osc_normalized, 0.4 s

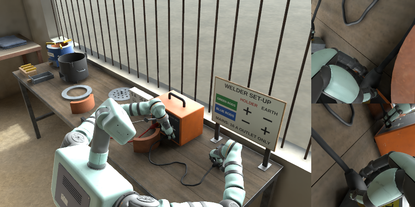R 663 -138 55, 34 0 -94, 0 100 0, 15, tips 14 28 104, 19 55 105, 2 56 105. L 632 174 65, 37 29 -88, 6 94 34, 15, tips 13 -25 104, 19 -52 106, 1 -53 105. Base. Camera -210 -712 1010, 56 65 -52, 75 -67 -3

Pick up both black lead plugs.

[0.018, 0.000, -0.008, 0.000, 0.000, 0.000, 0.98, 0.000, 0.000, 0.000, 0.000, 0.000, 0.000, 0.000, 0.000, 0.000, 0.015, 0.001, -0.003, 0.000, 0.000, 0.000, 0.99, 0.000, 0.000, 0.000, 0.000, 0.000, 0.000, 0.000, 0.000, 0.000, 0.000, 0.000, 0.000]
